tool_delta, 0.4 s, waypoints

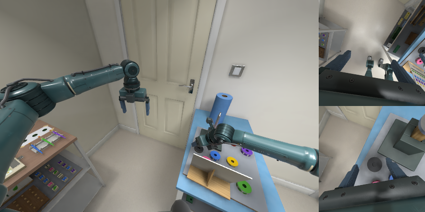R 228 497 384, -11 88 46, 97 0 23, 75. L -117 313 431, 0 100 0, 99 0 -16, 110. Base. Camera 569, 0 55 84, 100 0 0

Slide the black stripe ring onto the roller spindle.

R481505539500500500485 L500500500 B500500500
